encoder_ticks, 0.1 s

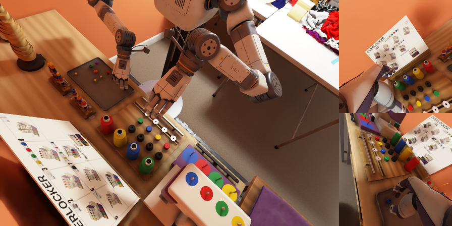R joints 32 29 -72 115 17 -66 39, 406 10 812, 0 0 -100, 77 64 0, 22, tips 15 29 124, 24 65 125, 6 65 125, -10 40 66, -21 39 59. L joints 43 62 -30 126 55 -90 45, 500 290 1074, 0 0 -100, -100 0 0, 96, tips 15 12 123, 21 -106 124, 4 -106 125, -13 -107 122, -28 -104 102. Torso joints 745. Base. Camera 790 448 1550, -50 -19 -85, -65 73 22
2416,2379,1225,3353,2246,1301,2491,22,15,29,124,24,65,125,6,65,125,-10,40,66,-21,39,59,2541,2749,1712,3479,2669,1021,2558,96,15,12,123,21,-106,124,4,-106,125,-13,-107,122,-28,-104,102,745,0,0,2048

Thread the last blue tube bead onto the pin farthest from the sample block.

2400,2376,1218,3326,2228,1330,2489,21,15,28,124,24,65,125,6,66,125,-10,40,66,-21,39,59,2541,2749,1712,3479,2669,1021,2558,96,15,12,123,21,-106,124,4,-106,125,-13,-107,122,-28,-104,102,745,0,0,2048
